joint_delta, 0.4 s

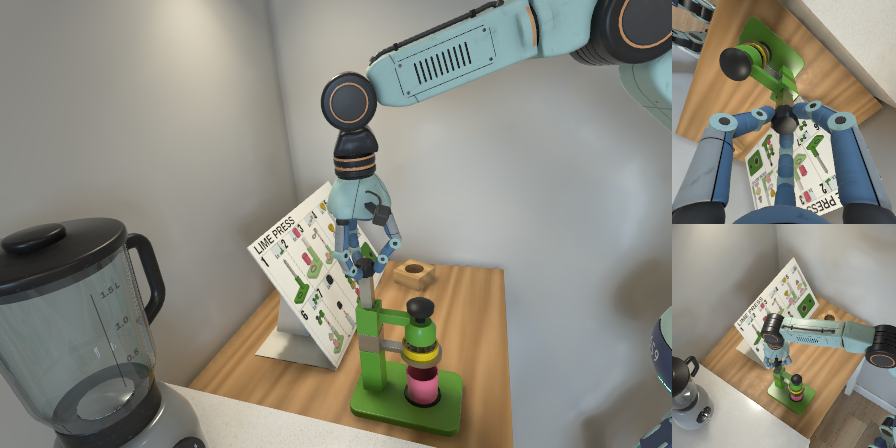R joints -18 35 66 -2 74 12, 572 179 1106, 0 -1 -100, 99 11 0, 24, tips 0 -20 146, 20 8 147, -14 12 146. Torso joints 305. Base. Camera 400 694 1402, 35 -86 -38, -94 -34 -11

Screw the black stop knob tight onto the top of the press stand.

R499500500499499503506t500496500i503502500m496502500 B500500500
